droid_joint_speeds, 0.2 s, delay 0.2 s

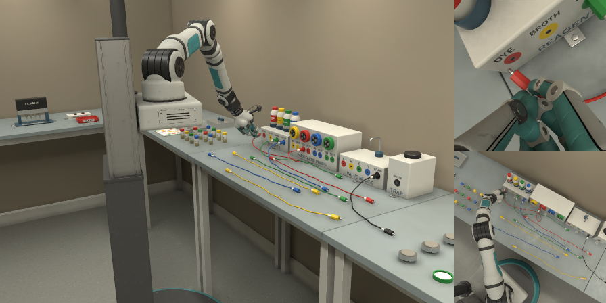R joints -56 67 74 -68 26 -77, 557 547 58, 58 12 -81, -79 -17 -59, 21, tips 0 31 93, 9 -3 148, -4 -9 128, 7 -13 110, -9 0 147. Torso joints 767. Base. Camera -124 -1477 578, 25 93 -27, 96 -27 -3

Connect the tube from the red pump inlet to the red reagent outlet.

[0.04, 0.11, -0.32, 0.89, 0.24, -0.72, 0.84, 0.000, 0.000, 0.000, 0.000, 0.000, 0.000, 0.000, 0.000, 0.000, 0.000, 0.000, 0.000, 0.000, 0.000, 0.000, 0.000, 0.000, 0.000, 0.00]
